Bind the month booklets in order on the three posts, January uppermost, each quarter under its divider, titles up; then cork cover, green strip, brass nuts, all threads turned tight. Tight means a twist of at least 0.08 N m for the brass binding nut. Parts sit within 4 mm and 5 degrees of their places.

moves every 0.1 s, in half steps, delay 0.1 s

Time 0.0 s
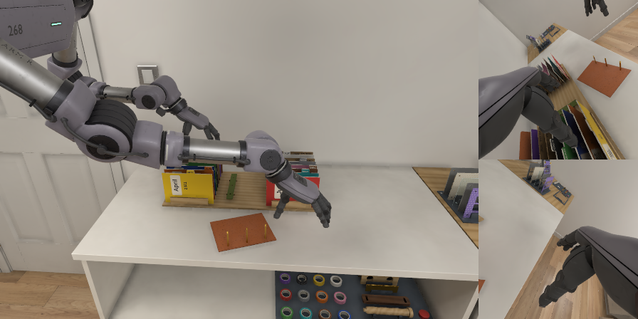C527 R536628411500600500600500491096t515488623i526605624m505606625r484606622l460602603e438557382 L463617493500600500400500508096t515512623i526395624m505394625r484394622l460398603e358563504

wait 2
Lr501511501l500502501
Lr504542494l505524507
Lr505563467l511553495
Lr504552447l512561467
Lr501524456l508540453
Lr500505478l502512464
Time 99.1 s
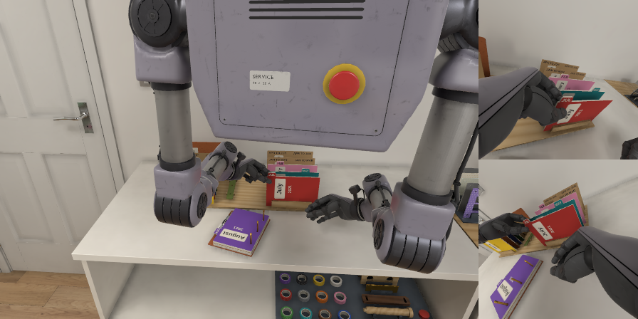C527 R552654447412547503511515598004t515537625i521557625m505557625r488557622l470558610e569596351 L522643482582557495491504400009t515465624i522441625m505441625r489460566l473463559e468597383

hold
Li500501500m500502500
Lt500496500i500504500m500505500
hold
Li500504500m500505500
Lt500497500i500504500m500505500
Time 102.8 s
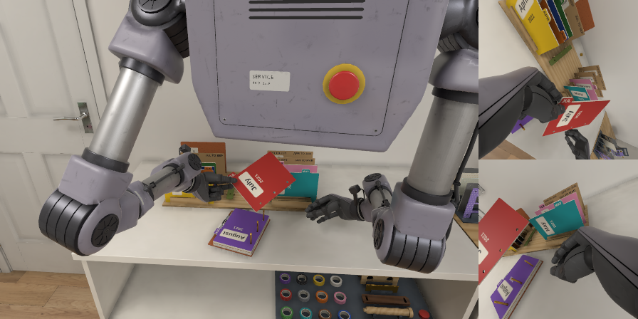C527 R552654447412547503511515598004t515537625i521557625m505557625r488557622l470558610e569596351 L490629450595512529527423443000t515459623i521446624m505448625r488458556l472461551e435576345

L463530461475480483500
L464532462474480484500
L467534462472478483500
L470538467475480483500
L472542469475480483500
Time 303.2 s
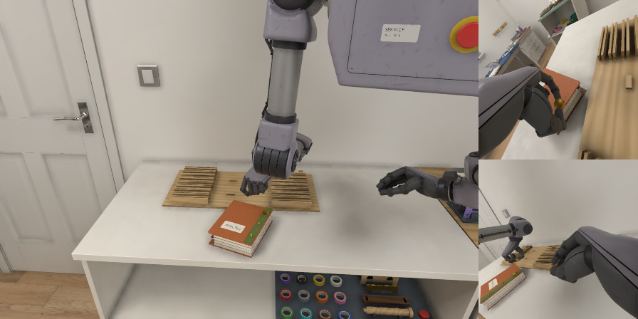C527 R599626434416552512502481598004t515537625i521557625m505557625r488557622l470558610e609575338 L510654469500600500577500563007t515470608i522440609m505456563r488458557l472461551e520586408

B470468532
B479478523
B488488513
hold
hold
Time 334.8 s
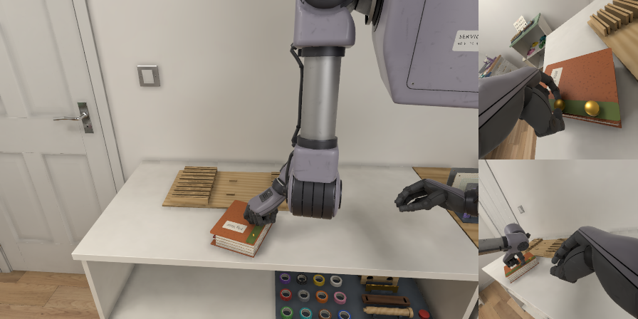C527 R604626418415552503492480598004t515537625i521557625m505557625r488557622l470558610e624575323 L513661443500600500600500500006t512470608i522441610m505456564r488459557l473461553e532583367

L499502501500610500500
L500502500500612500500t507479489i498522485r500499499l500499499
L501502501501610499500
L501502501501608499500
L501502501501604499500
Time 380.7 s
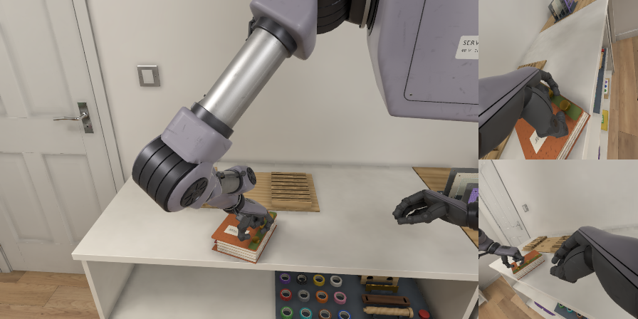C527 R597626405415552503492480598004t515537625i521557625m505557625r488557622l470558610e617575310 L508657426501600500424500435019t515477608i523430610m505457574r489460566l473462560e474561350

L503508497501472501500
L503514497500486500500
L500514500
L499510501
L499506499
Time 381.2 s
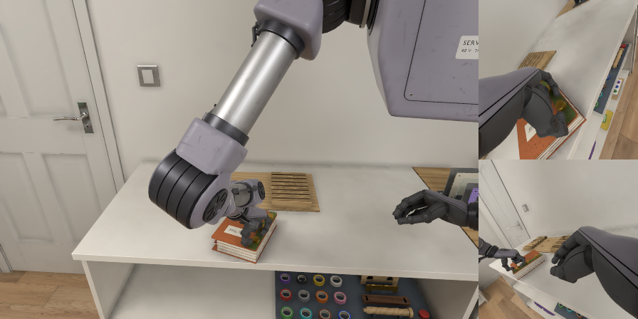C527 R597626405415552503492480598004t515537625i521557625m505557625r488557622l470558610e617575310 L508660425500600500437500422019t515477608i523430610m505457574r489460566l473462560e481563343

hold
L500500500
hold
Lt501498500i500502500
L501502501501500501500t500495500i499505500
L503504503
L501504501t500497500i500505500
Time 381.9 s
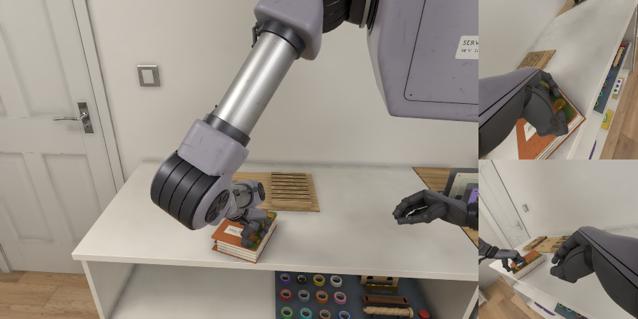C527 R597626405415552503492480598004t515537625i521557625m505557625r488557622l470558610e617575310 L508661425500600500437500422013t515474608i523434610m505457574r489460566l473462560e482564343

L499504501i499505500
Lt500499500i499505500
Lt500498500i499505500
Lt500497500i499505500
Lt500500499i500501499
Lt501497498i500504497m500500498r500500499l500500499
Lt501494498i500506496m500500497r500500497l500500497
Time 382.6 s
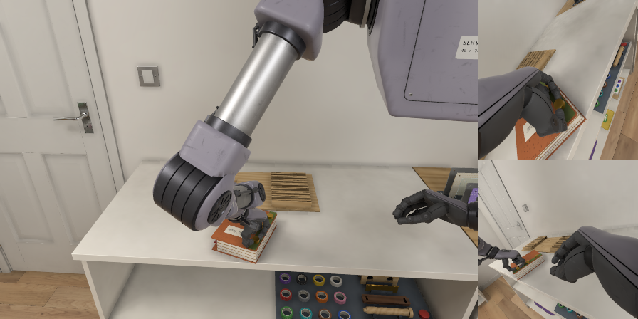C527 R597626405415552503492480598004t515537625i521557625m505557625r488557622l470558610e617575310 L508661425500600501437500422009t515472608i522440610m505457574r489460566l473462559e482564344

Lt501493498m500500497
Lt501492498i499508497m500500497r500500497
Lm500500497r500500497l500500498
Lm500500497l500500498
L500498500500506500500m500500497r500500497l500500498
L500498500500522500500i499508496m500500497r500499497l500500498
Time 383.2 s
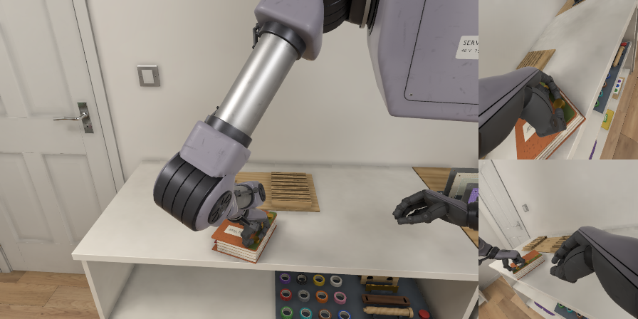C527 R597626405415552503492480598004t515537625i521557625m505557625r488557622l470558610e617575310 L508661425500600500437500423007t515470608i522441610m505456569r489460561l473462555e482564344

L501500501500542500500
L503500500500570500500m500500497r500499498l500499498
L503500500500592500500
L503498500497604500500m500499497r500499498l500499498
L504498498497602500500
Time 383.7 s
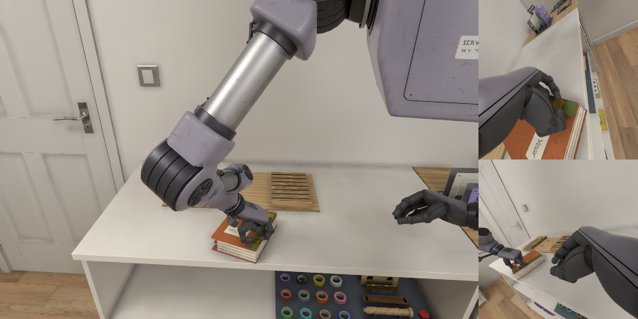C527 R597626405415552503492480598004t515537625i521557625m505557625r488557622l470558610e617575310 L509661425499600501402499481007t515470608i522441610m505456564r488459557l473462552e475565359

L503498497499602499500
L503500497497602500500r500499499l500499499
L501500499499604501500
L500498497499598501500
L500498497497578503500
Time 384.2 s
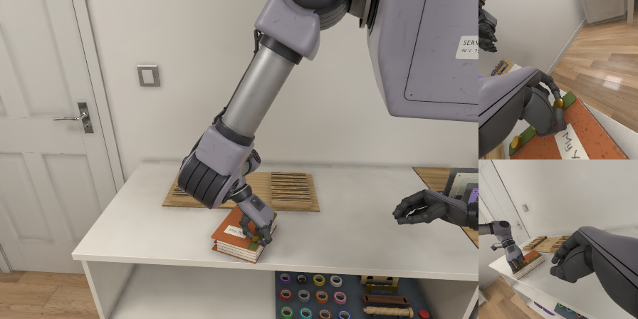C527 R597626405415553503492480598004t515537625i521557625m505557625r488557622l470558610e617575310 L510661425500600502422499562007t515470608i522441610m505455563r488457556l472461551e485575370

L501498499497554503500
L500498500499530501500
hold
hold
L500498500499500501500l500499500
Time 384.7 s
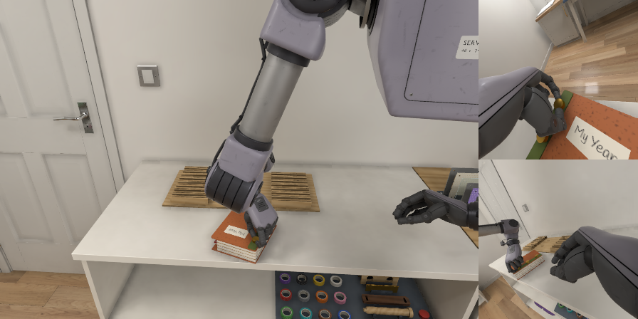C527 R597626405415552503492480598004t515537625i521557625m505557625r488557622l470558610e617575310 L510661424500600501447499585007t515470608i522441610m505455563r488457556l472460551e496580374

Lt501497499i500504498
L499498501500498500500t500501500i500501500l500501500
Li500499500l500501500
L497496500500494500500t500501500
L499496501500478500500t500501500i500499499
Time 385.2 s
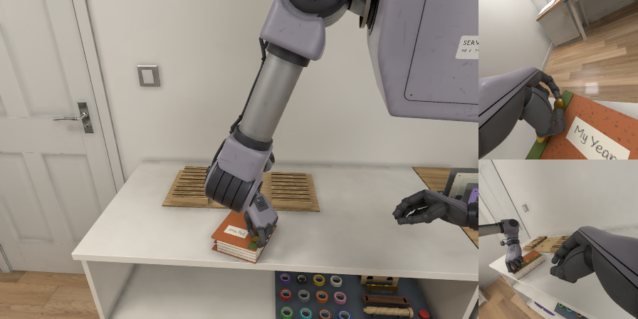C527 R597626405415552503492480598004t515537625i521557625m505557625r488557622l470558610e617575310 L510661424500600501446499584009t515472609i522439611m505455563r488457556l472461551e495580374

L497496503500458500500t500502500i500499499
L497496503500430500500t500505500i500495499m500500501r500500501l500500501
L497498503500406500500t500507501i501490499m500501505r500501505l500501504
L497498500500396497500t500504500m500502507l500501506
L499498501500392497500t501500500i500496500m500501507r500501505l500501506
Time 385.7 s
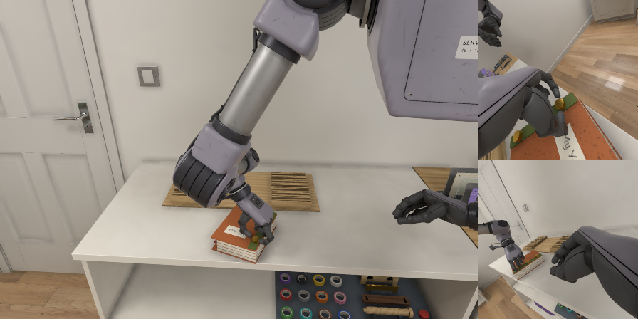C527 R597626405415552503492480598004t515537625i521557625m505557625r488557622l470558610e617575310 L509660425499600500408499539019t515478609i523432610m505456566r488458558l473461553e483573370

L497498503501392499500m500500506r500501505l500501505
L497500500503394500500i500502500m500499504r500501505
L497500497503392500500r500501504
L496500499504396498500m500500502
L497500500504406498500m500500501
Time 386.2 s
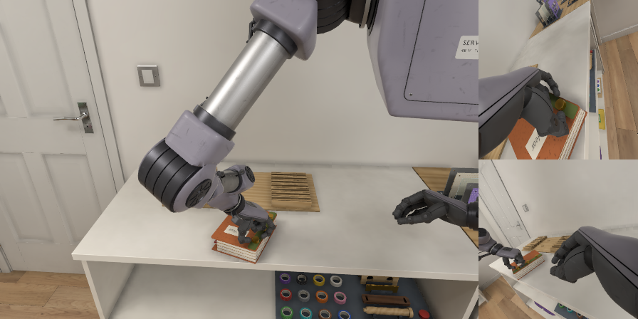C527 R597626405415552503492480598004t515537625i521557625m505557625r488557622l470558610e617575310 L508660425499600499417499444018t516477609i523430610m505456573r489460565l473463559e475563353

L499500499503412500500
L500500497501420501500
L500500497501424501500
L500500497501428501500
L503500497501432501500
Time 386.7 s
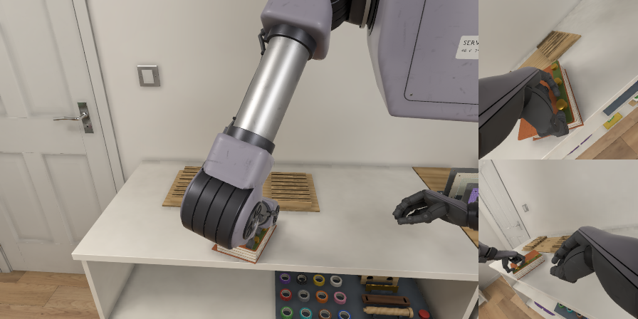C527 R597626405415552503492480598004t515537625i521557625m505557625r488557622l470558610e617575310 L507660425500600499480499402018t516476609i523431610m505456574r489460566l473463559e492566336

L503502497501430501500
L500502497501416501500
L500500497501402501500
L501500499501394501500
L501500499501392501500
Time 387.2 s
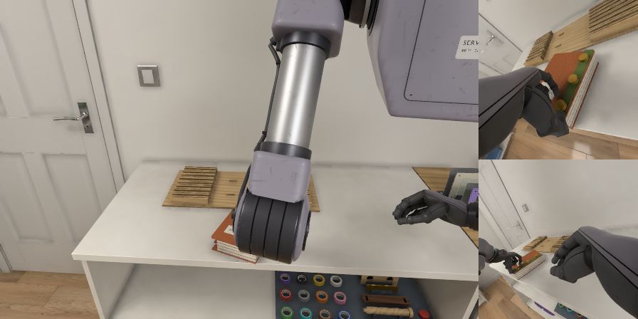C527 R597626405415552503492480598004t515537625i521557625m505557625r488557622l470558610e617575310 L507660424500600500556500417018t516476609i523431610m505456574r489460566l473463559e509571333

L501500499501392501500
L503500497500394500500
L504500498499392499500
L504500498497394500500
L504500498497394500500
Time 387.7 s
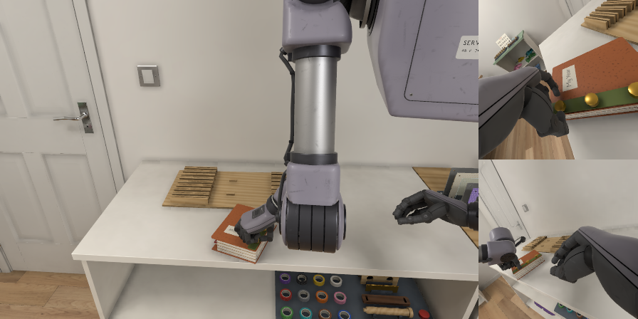C527 R597626405415552503492480598004t515537625i521557625m505557625r488557622l470558610e617575310 L508660424500600502600500502018t516476609i523431610m505456574r489460566l473463559e526580346

L504500498497396500500
L503500500497416500500
L503500500497438497500
L503500500497468497500
L500500500
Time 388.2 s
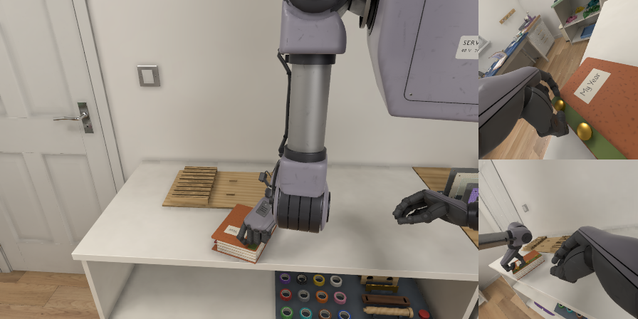C527 R597626405415552503492480598004t515537625i521557625m505557625r488557622l470558610e617575310 L509660423499600501571500571018t516476609i523431610m505456574r489460566l473463559e525585364

L500502500499498499500
hold
hold
L503502500t500499500i500502500
L503506500t500496500i500505500
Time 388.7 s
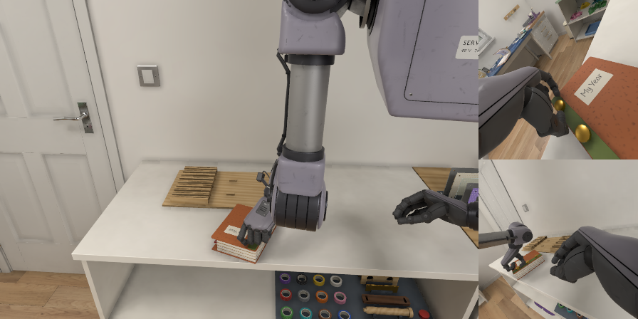C527 R597626405415552503492480598004t515537625i521557625m505557625r488557622l470558610e617575310 L509660423500600500569500572018t516476609i523431610m505456574r489460566l473463559e525586365

hold
L500504500i500505500
Lt500498500i500505500
Li500505500
Lt499498500i499505500
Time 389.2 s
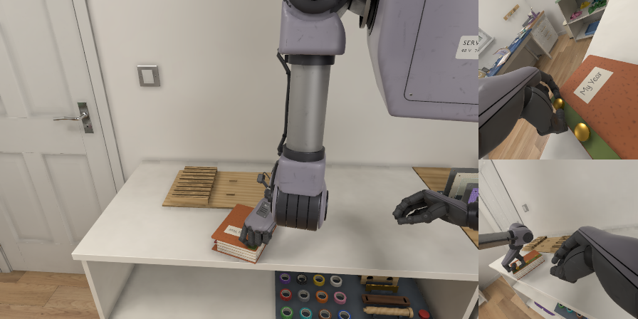C527 R597626405415552503492480598004t515537625i521557625m505557625r488557622l470558610e617575310 L509661423500600500569500572010t516472609i522438610m505456574r489460566l473463559e525586366

Lt499497500i500500499
L500500500500502500500t500500499i500502499
Lt501497498i500504498m500500499r500500499l500500499
Lt501495497i499508497m500500497r500500497l500500497
Lt501493497
Lt501492497i500508496m500500497r500500497
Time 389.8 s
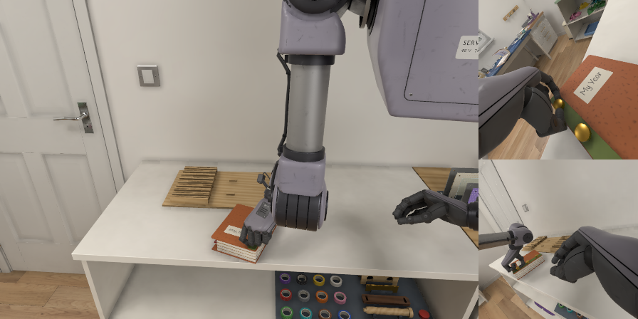C527 R597626405415552503492480598004t515537625i521557625m505557625r488557622l470558610e617575310 L509661423500600500570500571008t516471608i522440610m505456572r489460564l473463557e525586365

Lt501492498m500500497r500500497l500500498
Li499509496m500500497l500500498
Lt501491497i499510495m500500497r500500497l500500498
L500500500500504500500t501490496m500500497r500499497l500499498
L500500500500518500500i499511494m500500497l500499498
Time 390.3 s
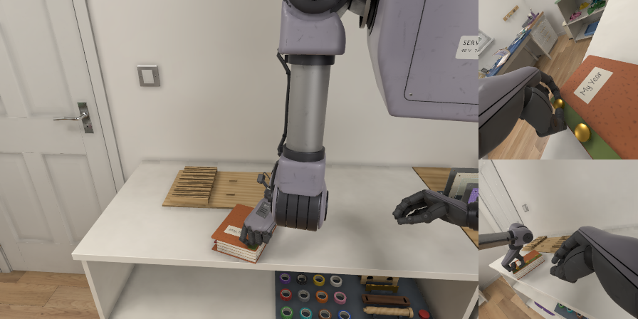C527 R597626405415552503492480598004t515537625i521557625m505557625r488557622l470558610e617575310 L509661423500600500571500571007t515470608i522440610m505456567r488459559l473462554e525586365

L500500500500538500500t502490496m500500497r500499497l500499498
L499500501500564500500
L499500501501586499500t503488495i499513493m500499498r500499498l500499499
L499500501501594499500t503486494i499515492m500499498l500499499
L499500501500598500500t503483493i499517490
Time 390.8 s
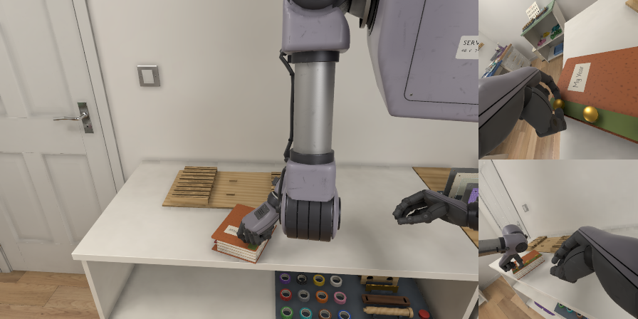C527 R597626405415552503492480598004t515537625i521557625m505557625r488557622l470558610e617575310 L508661423500600500597500525007t515470608i522440610m505456564r488458556l473461552e528584356

L499500501501598501500t503481491i498518488r500499500l500499499
L499500501503598500500t504479490i499520486
L499500501501598499500t504478489i498521485
L500500503501598499500
L500500503501596499500
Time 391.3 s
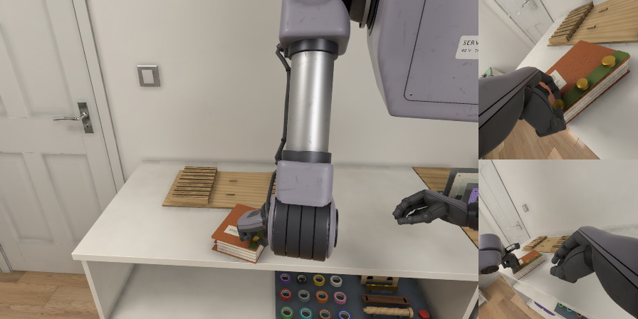C527 R597626405415552503492480598004t515537625i521557625m505557625r488557622l470558610e617575310 L508661424500600500579500438007t515470608i522440610m505455563r488457556l472460551e521576338

L500500503500596497500
L500500503499588499500
L499500501500582500500
L499500501501576499500
L499500501501570499500
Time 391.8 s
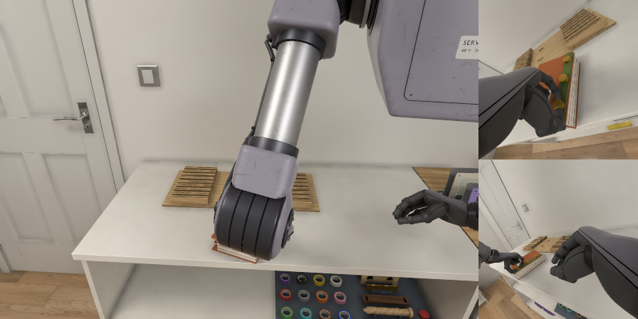C527 R597626405415552503492480598004t515537625i521557625m505557625r488557622l470558610e617575310 L508661425500600500500500400007t514470608i522440610m505455563r488457556l472460551e500568334

L499500501500568500500
L499500501497568500500
L501500501499562499500
L501500501499552499500
L501500501499534499500
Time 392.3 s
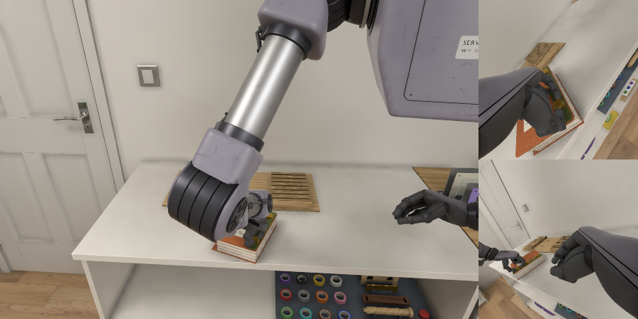C527 R597626405415552503492480598004t515537625i521557625m505557625r488557622l470558610e617575310 L508661425500600501448501414007t514470608i522440610m505455563r488457556l472460551e488565339

hold
hold
L501500501499502499500t505483492i499517489m500499499r500500499
L501500501499512499500t504488495i499513492m500499498r500499498l500499499
L501500501500520500500t504490496i499511493m500499499r500500499
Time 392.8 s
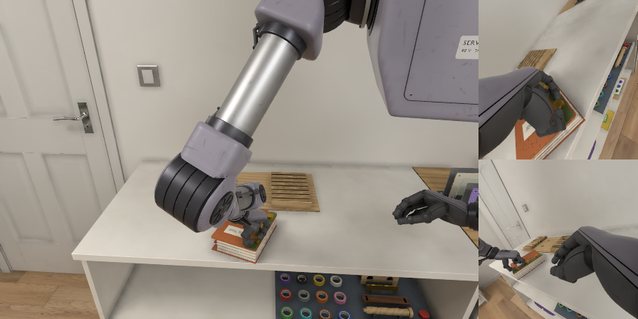C527 R597626405415552503492480598004t515537625i521557625m505557625r488557622l470558610e617575310 L508661425500600500438500421007t515470608i522441610m505455562r488457555l472460551e483564343

L503500500500524500500i499511494
L503500500500524500500m500500501
L501500499500524500500
L501500499500524500500
L501500499497524500500
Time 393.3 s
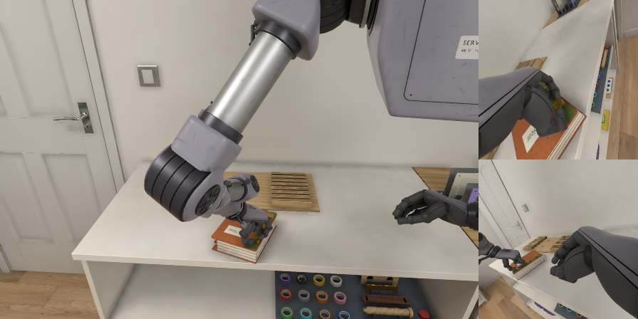C527 R597626405415552503492480598004t515537625i521557625m505557625r488557622l470558610e617575310 L509661425500600501421501439008t516471608i522441610m505454562r488457555l472459550e477563349

L501500499497524500500
L501500499500524500500
L501500499500524500500
L500500500500524500500
L500500500500524500500
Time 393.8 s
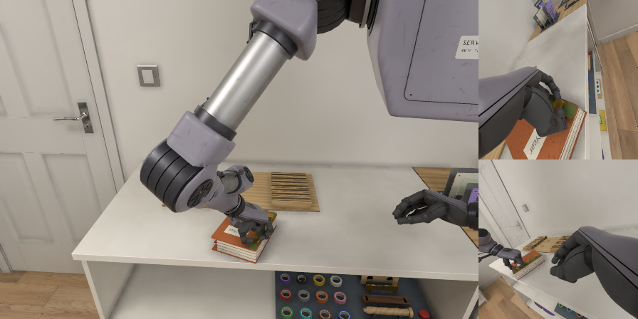C527 R597626405415552503492480598004t515537625i521557625m505557625r488557622l470558610e617575310 L509661425500600500410500457008t516471608i522441610m505454562r488457555l472459550e475563353

L501500499500524500500
L501500499500524500500
L501500499500524500500
L500500500499524501500
L500500500497524500500
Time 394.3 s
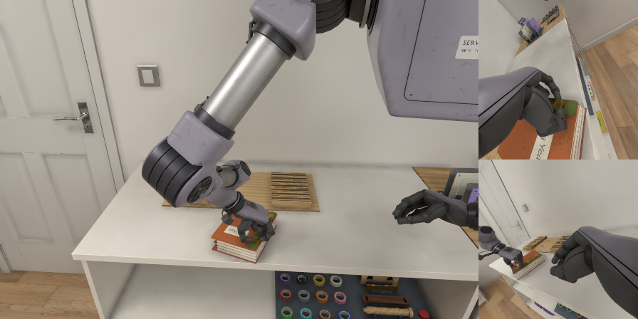C527 R597626405415552503492480598004t515537625i521557625m505557625r488557622l470558610e617575310 L509661425500600501402500478008t517471608i522441610m505454562r488457555l472459550e474565358

L501500499500524500500
L501500499500524500500
L501500499500526500500
L500500500500524500500
L500500500500524500500
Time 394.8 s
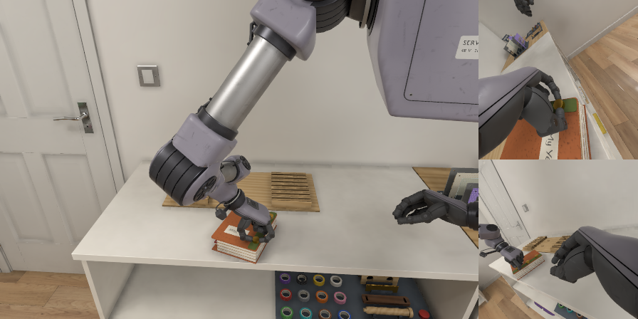C527 R597626405415552503492480598004t515537625i521557625m505557625r488557622l470558610e617575310 L509661425500600500400500502008t517471608i522441610m505454562r488457555l472459550e476567363

L500500500500524500500
L501500499499524501500
L501500499499526501500t500490496m500501500r500500501l500501501
L501498501500524500500t500489496i499511493
L501498501500524500500t501487495i499513492
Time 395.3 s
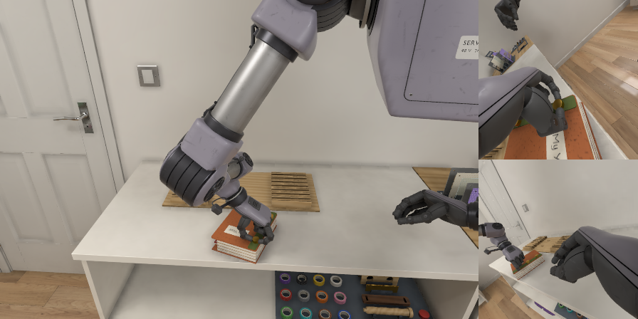C527 R597626405415552503492480598004t515537625i521557625m505557625r488557622l470558610e617575310 L509661425500600500404500527007t517470608i522441610m505455562r488457555l472460551e479571367

L501498501500524500500t501485494i499514491
L501498501500524500500t502483493i499516489
L501498501500524500500t502481492i499517488
L501498501500516500500t502479490i498519486
Li498520486
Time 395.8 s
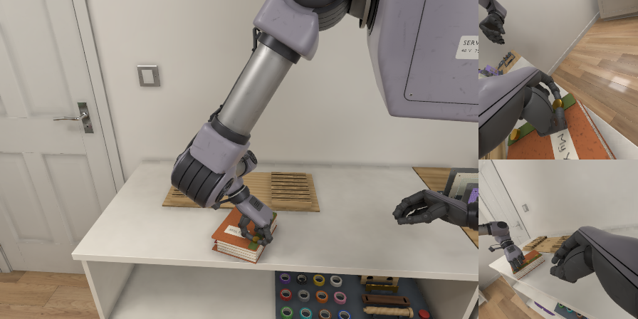C527 R597626405415552503492480598004t515537625i521557625m505557625r488557622l470558610e617575310 L509662424500600500411500546006t517470608i522442609m505455562r488457556l472460551e483573370

L500500500500500500500
hold
hold
hold
hold
L500498500500508500500
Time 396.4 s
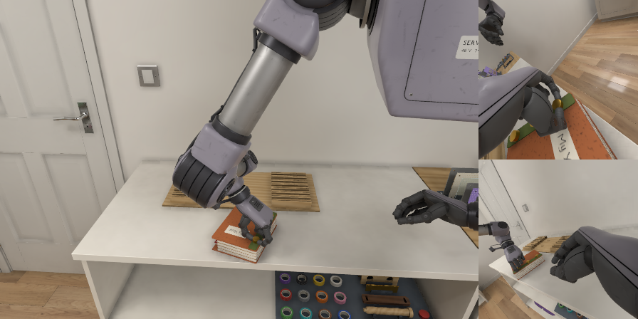C527 R597626405415552503492480598004t515537625i521557625m505557625r488557622l470558610e617575310 L509662424500600500411500545006t516469608i522442609m505455562r488457556l472460551e483573370

L500498500500516500500
L501498501500520500500
L501498501500518500500
L500498503500512500500
hold
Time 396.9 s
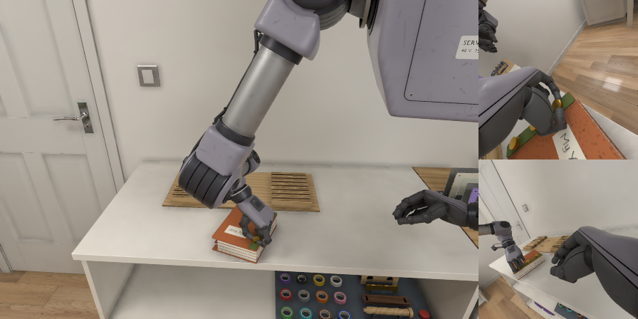C527 R597626405415552503492480598004t515537625i521557625m505557625r488557622l470558610e617575310 L509662424501600500418500557006t516469608i522442609m505455562r488457556l472460551e486575371

hold
Lt502484493i499515490
L501498501500498500500t501494498i500506497
Lt500501500i500501500
L500496500i500499500
L500492500t499501500
